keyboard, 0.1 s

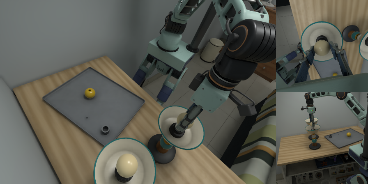R 224 379 231, -1 100 0, -62 0 -79, 52. Camera 667, 13 75 65, 99 -17 0

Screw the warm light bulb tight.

> e13 x6
